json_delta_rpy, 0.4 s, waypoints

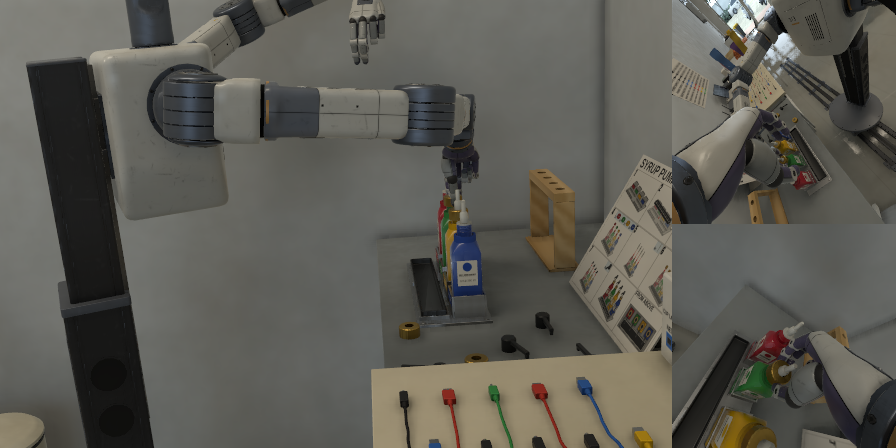R 637 50 192, 1 -1 -100, 49 87 0, 30, tips 14 25 124, 23 71 125, 6 69 124, -10 40 62, -21 39 56. L 531 239 493, 0 0 -100, 50 87 0, 50, tips 15 -14 124, 24 -79 125, 6 -79 125, -10 -40 66, -22 -39 59. Base. Camera -142 -1372 587, 32 91 -26, 93 -36 -9

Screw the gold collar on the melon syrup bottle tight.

{"right": {"position": {"x": -0.1, "y": 1.0, "z": 0.4}, "rotation": {"roll": 0.2, "pitch": 0.3, "yaw": -35.9}, "grip": 0.16, "thumb": {"thumb_x": 4.5, "thumb_y": 25.6, "thumb_z": -7.9}, "index": {"index_x": -1.6, "index_y": -16.9, "index_z": -3.8}, "middle": {"middle_x": -0.3, "middle_y": -12.2, "middle_z": -3.7}, "ring": {"ring_x": 0.0, "ring_y": 0.0, "ring_z": -3.0}, "little": {"little_x": 0.0, "little_y": 0.0, "little_z": -2.0}}, "left": {"position": {"x": 0.1, "y": 0.2, "z": -0.3}, "thumb": {"thumb_x": 0.1, "thumb_y": -0.1, "thumb_z": 0.0}, "index": {"index_x": 0.0, "index_y": 0.1, "index_z": 0.0}, "middle": {"middle_x": -0.5, "middle_y": -0.8, "middle_z": -0.5}, "ring": {"ring_x": 0.0, "ring_y": 0.0, "ring_z": 0.2}, "little": {"little_x": 0.2, "little_y": 0.0, "little_z": 0.0}}, "base": {"forward": 0.1, "left": 0.1, "turn_left": 0.0}}
